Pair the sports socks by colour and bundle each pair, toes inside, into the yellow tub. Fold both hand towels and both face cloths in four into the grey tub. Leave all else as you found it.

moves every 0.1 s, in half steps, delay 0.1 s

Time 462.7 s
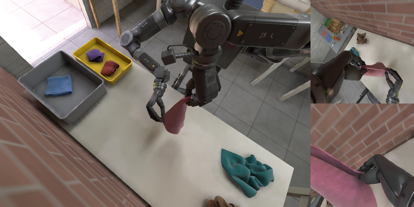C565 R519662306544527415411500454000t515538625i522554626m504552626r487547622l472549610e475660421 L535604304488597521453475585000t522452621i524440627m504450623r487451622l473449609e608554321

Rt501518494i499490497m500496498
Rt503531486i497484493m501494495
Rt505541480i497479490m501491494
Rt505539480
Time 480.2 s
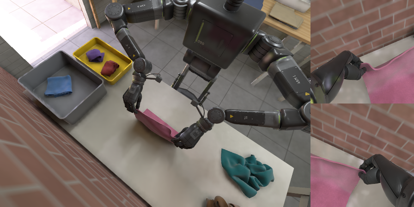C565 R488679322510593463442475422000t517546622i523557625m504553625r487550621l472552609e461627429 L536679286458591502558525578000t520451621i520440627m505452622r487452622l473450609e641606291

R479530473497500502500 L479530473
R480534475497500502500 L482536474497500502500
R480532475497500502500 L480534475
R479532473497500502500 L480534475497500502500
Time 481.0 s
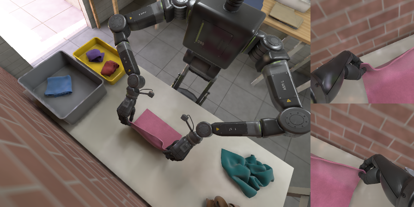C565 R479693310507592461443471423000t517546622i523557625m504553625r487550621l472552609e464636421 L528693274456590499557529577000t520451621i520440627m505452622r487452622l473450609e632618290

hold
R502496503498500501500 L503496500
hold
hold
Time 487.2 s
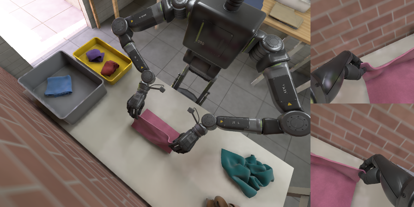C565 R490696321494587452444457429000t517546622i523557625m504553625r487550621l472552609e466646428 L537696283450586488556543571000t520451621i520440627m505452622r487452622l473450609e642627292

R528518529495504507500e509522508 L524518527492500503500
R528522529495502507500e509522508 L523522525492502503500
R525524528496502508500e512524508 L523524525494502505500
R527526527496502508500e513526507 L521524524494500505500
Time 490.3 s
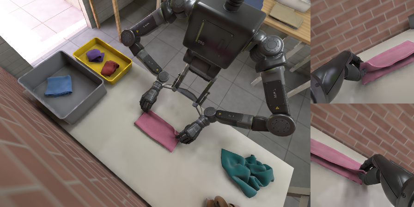C565 R503714338477581447449443436001t516541623i521558626m504557625r487557621l472558609e475662432 L550714297444579475552556564000t518458623i521441626m504445624r488446621l472443609e646644297

R498494501t500492501i500505500m500505500r500505500l501506500 L501494502t498510501i500494500m500493501r500492500l500493500
R498494504t500498500i500502500m500502500l501503500 L503494500t500503500i500496501m500498500r500495501
R500494510t500498500i500504500m500504500r500505500l500505500 L508496504t501502500i500495501m500498500r500494500l500494500
R503496520m500502500r500503500l500502500 L515494509r500497500l500497500
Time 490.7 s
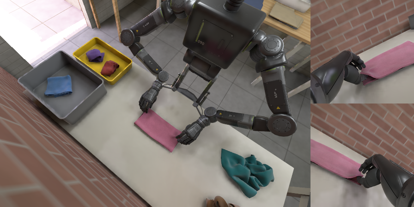C565 R503713338477581447449443436018t515530624i521562625m504563625r487562621l473565609e475662433 L550713297444579475552556564019t514471625i521438625m504436626r487438621l472436609e647643297

R506494531t500497500i500504500m500503500r500504500l500503500 L527494514t501502500i500496500m500497500r500496500l500496500
R510492538i500502500r500502500 L533492519i500498500r500498500l500498500
R510490538t500497500i500503500m500503500r500503500l500504500 L536492520t500503500i500497500m500497500r500497500l500497500e524492504
R509490534l500502500 L534488517e522488503
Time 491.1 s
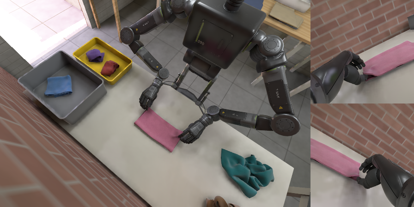C565 R504712343477581447449443436023t515528624i521566625m504566625r487567621l473568609e474661437 L555712300444579475552556564023t515472625i521434625m504434625r487433622l472431609e651643298

R509480524504498499500t500496500i500504500m500504500r500504500l500504500 L529480510501498494500t500504500i500496500m500496500r500496500l500496500
R508470517509496498500t500498500i500502500m500502500r500502500l500502500 L526472507503498490500t500502500i500498500m500498500r500498500l500498500
R506456511513490497500t500495500i500505500m500505500r500504500l500505500e478464507 L524462504503498485500t500504500i500496500m500496500r500496500l500496500
R503450510515486496500t500498500i500502500m500502500r500502500l500502500e471452508 L521456501502498480500t500502500i500498500m500498500r500498500l500498500
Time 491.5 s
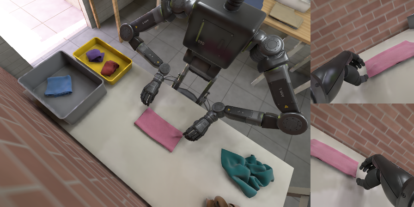C565 R506709349478583449449446433030t515524624i521569625m504570625r487570621l473572609e473659441 L561708302447581475553554565030t515475624i521430625m504430625r487430621l472428609e656639299

R503454508518482496500t500495500i500505500m500505500r500505500l500505500 L518454501504500479500t500505500i500496500m500496500r500496500l500496500
R502466506518480496500t500498500i500502500m500502500r500502500l500502500 L514458502503502482500t500502500i500499500m500498500r500498500l500499500
R501480502515480496500t500495500i500504500m500504500r500504500l500504500 L510466500504504486500t500503500i500497500m500497500r500497500l500497500
R500490500512480496500t500498500i500502500m500502500r500502500l500501500 L507474499501504489500
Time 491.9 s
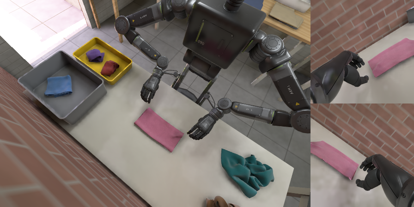C565 R507700351485589457457455422039t515520624i521574625m504574625r487575621l473577610e467649442 L566700303459588477560545567038t515479624i521427625m504427625r487426622l472424609e662631298

R499496496510478497500t500495500i500504500m500504500r500504500l500504500 L506478501503504490500t500502500
R501496494512478498500t500498500i500502500m500502500r500502500l500502500 L506480501501504492500i500499500r500499500l500499500
R503496490512478498500t500496500i500504500m500504500r500504500l500504500 L504478499501504492500
R501496489512478498500i500502500m500502500r500502500l500502500 L504480499501504492500t501501500i500499500m500499500l500499500
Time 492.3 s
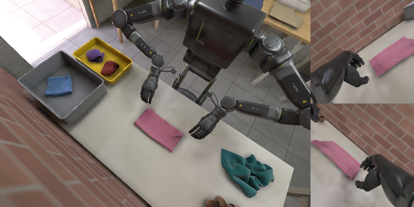C565 R508699350493593463469463412046t514516624i521578625m504578626r487578621l473580610e464643444 L567695303465591480565539565041t514481624i521425625m504425625r487424622l472422609e665626299

R503498488510476500500t501496500i500503500m500503500r500503500l500504500 L504480499501504492500
R504498486510474500500t501498500l500502500 L504480499501504492500t500502500r500499500
R506498482510474500500t500497500i500503500m500503500r500503500l500503500 L504482499502504493500t500501500
R508496481511474501500t500498500e489464470 L504482502501506494500t500501500i500499500m500499500l500499500
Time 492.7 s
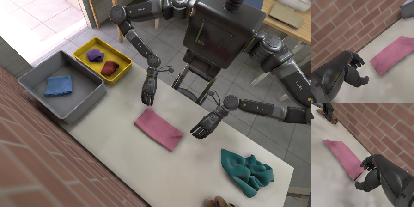C565 R509699348499595470485470406053t515513624i521581626m504581626r487581621l473584610e462637443 L569692303470594482569535564043t515482624i521424625m504424625r487424622l472421609e667622299

R507496479511474501500t500496500i500503500m500503500r500504500l500503500e490460465 L504482502501506494500
R507496477511472501500t500498500r500502500l500501500e492460461 L503484500501506494500t500501500r500499500
R508498475508470501500t500497500i500503500m500503500r500503500l500502500e494458457 L503486498499506493500
R509498473508470501500e496456450 L504486499499506493500t500501500i500499500m501499500l500499500
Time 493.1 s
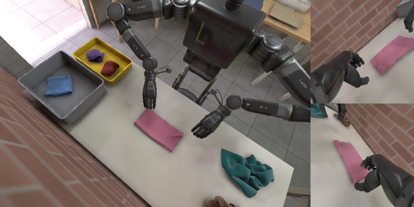C565 R510699344503598478504478403059t515510624i521584626m504584626r487585621l473587610e461630435 L569688303473595484573531561045t515483624i521423625m503423626r487423622l473421609e669619300

R509498470508470504500t500496500i500503500m500503500r500503500l500503499e498450443 L503486500501506494500
R511498468508470504500t500498500 L503488500501506494500t500501500m500499500r500499500
R511496466508468504500t500496500i500503500m500503500r500503500l500503499 L503488500499506496500
R511498463508466504500t500498500 L503488500500506497500t500501500i500499500m500499500r500499500l500499500
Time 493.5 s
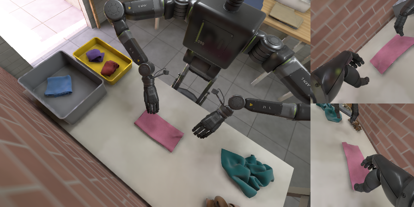C565 R513699338505599485526484405066t515506624i521587626m504587625r487588621l473588609e461620424 L570686302477596485577528558046t515484624i521422625m504422626r487422622l473420609e670617300

R510498461507466502500t500497500i500504500m500504500r500503500l499505498 L503490500500506497500
R509498463505468503500t500498500 L501492502500506497500
R503494475502480503500
Re514480479 L501496502500502500500
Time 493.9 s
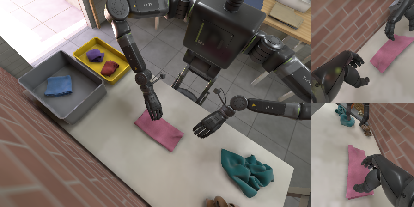C565 R515699330506599491548489413072t515504624i521591626m504591626r487591621l473590609e468602404 L571684302478597486580526555048t515484624i521422625m504421626r487421621l473419609e672615301

Re495510507
Re492514512 L498496504
Re490522513
Re487528518 Le498504501
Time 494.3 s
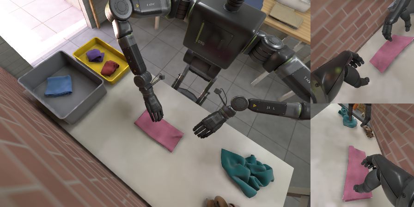C565 R515698329505600492551490414073t515503624i521591626m504591625r487591621l473590609e469601402 L571684302478597486580526554048t515484624i521422625m504421626r487421621l473419609e672615301

Re483538527
Re484548528
Re483552534
R500498503e486562534
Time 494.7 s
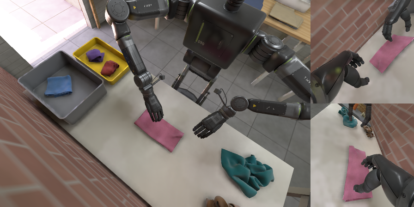C565 R515699329505600492551490414073t515503624i521591626m504591625r487591621l473590609e466608407 L571684302478597486580526554048t515484624i521422625m504421626r487421621l473419609e672615302

Re489564534
R501500492501492502500t500498500i500501500m500501500r500502500l499505498e499552511 L500498503499502498500t500501500r500499500
R504500473502478503500e510528477 L500496503499504498500
R508498455505466503500t500497500i500503500m500503500r500503500l499506498 L500496500502506499500i500499500m500499500l500499500
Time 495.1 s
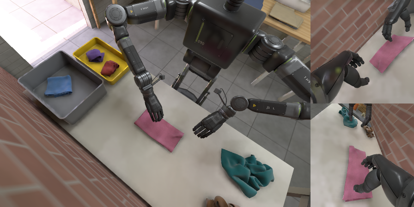C565 R515699328505600492552491415074t515503624i521592626m504592625r487592621l473590609e464620412 L571684302478597486581526553048t515485624i521422625m504421626r487421621l473419609e672615302

R512498447505462503500 L502496499502508499500
R510496458502468503500
R506498482t500499500
hold
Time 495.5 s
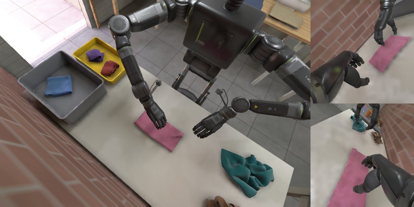C565 R517699319504600497571495430080t515500624i521594626m504594625r487594621l472596607e468625403 L571684302479597488583525550049t515485624i521421625m504421626r487421621l473418609e673614302

hold
hold
L500498503500502500500
R502500499500498500500t500501500
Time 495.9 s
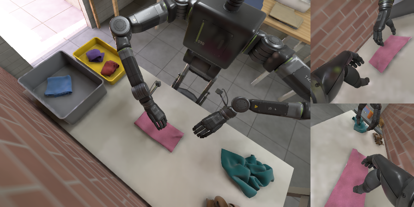C565 R518699319504600497572495431080t515499624i521594626m504594625r487594621l472596607e469625402 L571684302479597488583525550049t515485624i521421625m504420626r487421621l473418609e673614302

R508514491500494500500
R515528480501492502500
R518536475502490503500
R520534477502490503500l500499500
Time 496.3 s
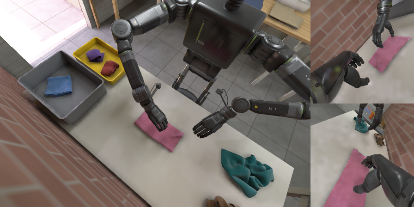C565 R519702316503600497575496434079t515500624i521594626m504594625r487594621l472596607e471628399 L571684302479597488584525549049t515485624i521421625m504420626r487421621l473418609e673614302

R516532482501492502500i500499500m500499500
R512528486500494503500r501500500 L500498503
R508526491l501499501
R503524495500498500500l501498501
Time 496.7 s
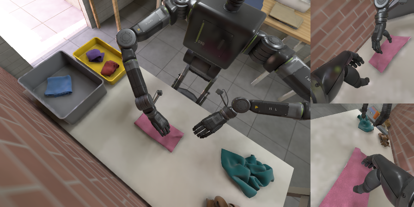C565 R523709312502600499579498438079t515500624i521594626m504594625r487594621l472595607e476634393 L571684302479597488583525549049t515485624i521421625m504420626r487421621l473418609e673614302

R502522499500498500500l501499501e509510493
R500518500l500501500
R501514502
R500514503
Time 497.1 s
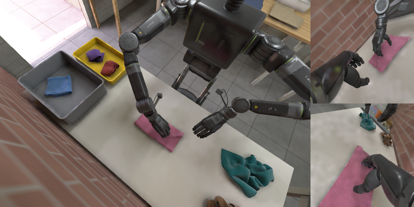C565 R523714311501600499579499439079t515500624i521594626m504594625r488594621l473594607e479637391 L571684302479597488584525549049t515485624i521421625m504420626r487421621l473418609e673614302

R500514503
R500512503
hold
Rm501500500
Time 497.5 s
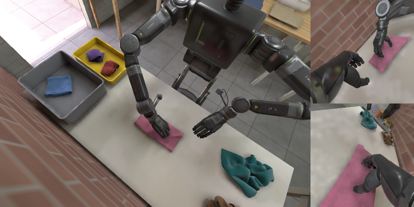C565 R523717311501600499579498439079t515500624i521593626m504593625r488594621l473595607e479639391 L571684302479597488583525549049t515485624i521421625m504420626r487421621l473418609e673614302

Rt500503500i500498500m501498500r500497500l500499500
Rt500506501r500494500l500495502
Rt501517501i499493501m500496500
Rt501526500i499488501m500493500r500496500
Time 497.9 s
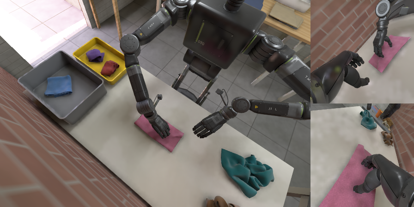C565 R523717311501600499579498439076t515502625i521592626m504592625r488590621l473592608e479639391 L571684302479597488583525549049t515485624i521421625m504420626r487421621l473418609e673614302

Rt502527498i499487500m500492500l500498501
Rt502525495i500486498m500491499r500495500l500496500
Rt501515496i500489498m500491499r499493500l499496500
Rt500501499i500496499m500495500r499496500l499498500
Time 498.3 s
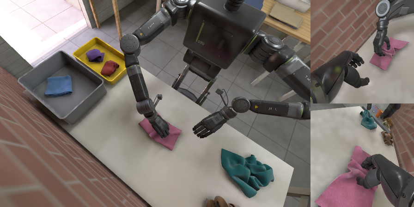C565 R523717311501600499579498439033t516532622i521577625m504583624r488585621l473587609e479639391 L571684302479597488583525549049t515485624i521421625m504420626r487421621l473418609e673614302

Rt499484503i500505501m500502501r500501500l500501500
Rt499475503i500511501m500506501r500504500
Rt499476502i500511501m500507501l501502500
Rt499481500i501509500
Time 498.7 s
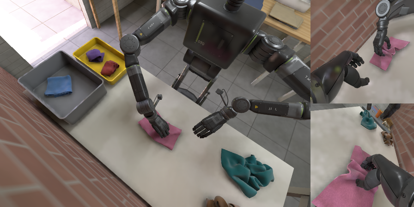C565 R524717311501600499579498439051t515517624i521582626m504583625r487585621l472587609e479639391 L571684302479597488583525549049t515485624i521421625m504420626r487421621l473418609e673614302

Rt499487499m500504500l500501500
Rt500491499i501504499
Rt500501500i500500499m500498500r500498500l500498500
Rt501508501i500498500m500498500r500496500l500496500
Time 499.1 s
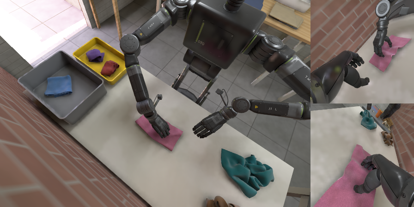C565 R523717311501600499579498439071t515502624i521588625m504588625r487586621l473588609e479639391 L571684302479597488583525549049t515485624i521421625m504420626r487421621l473418609e673614302

Rt501522500i499491501m500495500
Rt502535496i499483500m500491499r500497500l500498500
Rt503537492i499481498m500488498r500497500l500497500
Rt502526492i500482496m500486498r500492500l500492500
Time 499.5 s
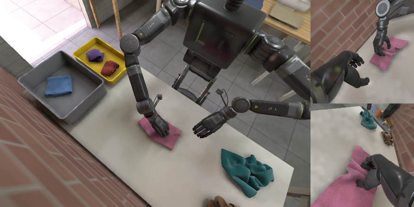C565 R523717311501600499579498439035t516528623i521576626m504580624r487582621l473584609e479639391 L571684302479597488583525549049t515485624i521421625m504420626r487421621l473418609e673614302

Rt500507498i500490498m500489499r500487500l500487500
Rt500497502i500494499m500493500l499490500
Rt499491503i500498500m500499501r500496500l500496500
Rt499483504i500505501m500505501r500505500l500505500
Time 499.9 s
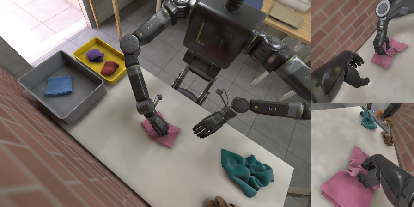C565 R524717311501600499579498439015t516539620i521568624m504569624r487569621l472572609e479639391 L571684302479597488583525549049t515485624i521421625m504420626r487421621l473418609e673614302

Rt499479504i500510502m500509502r500509500l500509500
Rt499481503i500511501m500509501r500508500l500508500
Rt500485501i501509500m500507501
Rt500489501i501506500m500505501
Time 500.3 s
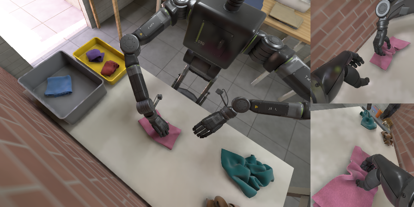C565 R523717311501600499579498439044t515518624i521577625m504578625r487578621l473580610e479639391 L571684302479597488583525549049t515485624i521421625m504420626r487421621l473418609e673614302

Rt500492500
Rt500500501i500499500m500499500r500498500l500499500
Rt500508500i500497500r500496500l500496500
Rt501521497i499491499m500495499
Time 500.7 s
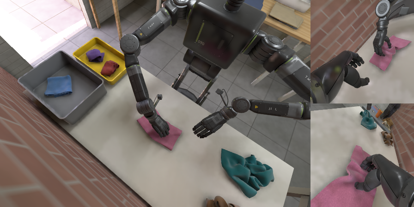C565 R524717311501600499579498439053t515512625i521580625m504580625r487578622l473580609e479639391 L571684302479597488583525549049t515485624i521421625m504420626r487421621l473418609e673614302

Rt502533492i499485498m500492498
Rt503535489i499482497m500489498r500497500l500497500
Rt502520494m500491499r500494500l500494500
Rt501503500i500493499r500492500l500492500
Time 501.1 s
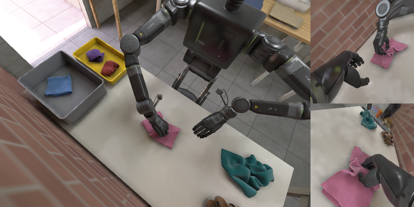C565 R524717311501600499579498439011t516543618i520568624m504571623r487573621l473576609e479639391 L571684302479597488583525549049t515485624i521421625m504420626r487421621l473418609e673614302

Rt500499501i500494499r500495500l500495500
Rt500492503i500498500m500499501r500499500l500499500
Rt499484504i500503500m500502501r500503500l500503500
Rt499483504i500504501m500503501r500504500l500504500
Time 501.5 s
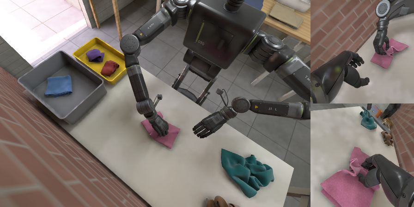C565 R524717311501600499579498439015t516537621i521567624m504568624r487568622l473570610e479639391 L571684302479597488583525549049t515485624i521421625m504420626r487421621l473418609e673614302

Rt499485503i501505501m500504501
Rt500488502i501504501
Rt500500501i500501500m500501500r500496500l500496500
Rt501508499i500497500m500499500r500494500l500494500
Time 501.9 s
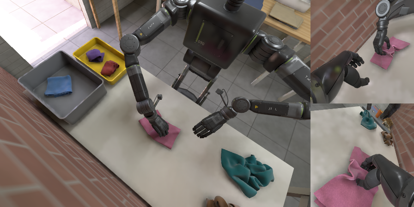C565 R524717311501600499579498439034t515522625i521571625m504571625r487572622l473573610e479639391 L571684302479597488583525549049t515485624i521421625m504420626r487421621l473418609e673614302

Rt501515497i500494499m500497500
Rt502519495i500492498m500496499
Rt502522492i499489497m500494498r500498500
Rt502517494i499490498m500494499r500498500l500498500
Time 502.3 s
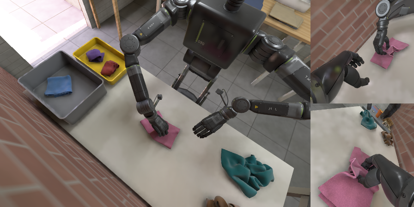C565 R523717311501600499579498439015t516537622i521566624m504568624r487566622l473568610e479639391 L571684302479597488583525549049t515485624i521421625m504420626r487421621l473418609e673614302

Rt503519492i499487497m500493499
Rt503520491i500486496m500493498r500498500l500498500
Rt503522490i500485495m500492498r500497500l500497500
Ri500484495r500497500
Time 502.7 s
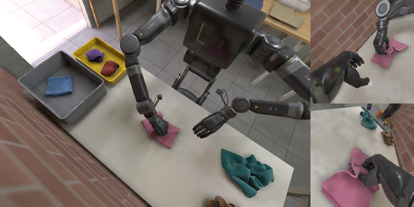C565 R524717311501600499580498439008t515541621i521564624m504565624r487564622l473566610e479639391 L571684302479597488583525549049t515485624i521421625m504420626r487421621l473418609e673614302

Rt503522489m501492498r500497500l500497500
Rt503523489i499483495m501492498r500497500
Ri499483494m500491497l500498500
Rt503524488i499482494r500497500
Rm500491497l500498500
hold
Rt503525488
Rr500498499
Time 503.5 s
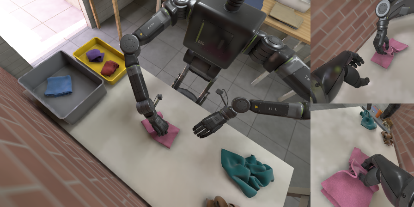C565 R524717310501600499579498439007t516541622i522563625m504563625r487560622l473560610e479639391 L571684302479597488583525549049t515485624i521421625m504420626r487421621l473418609e673614302

Ri498481493r500497499
Rt503526487m500490496l500499500
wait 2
R497492502
R497482502
R498472501
R500468503i500480493
